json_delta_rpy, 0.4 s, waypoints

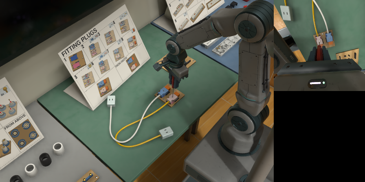R 395 -10 878, 0 0 -100, 97 -26 0, 20. Base. Camera -127 784 1932, 44 -48 -76, -75 -66 -2

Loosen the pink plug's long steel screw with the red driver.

{"arm": {"position": {"x": -0.2, "y": 0.2, "z": 4.3}, "rotation": {"roll": 0.2, "pitch": 0.4, "yaw": -39.8}, "grip": 0.14}}
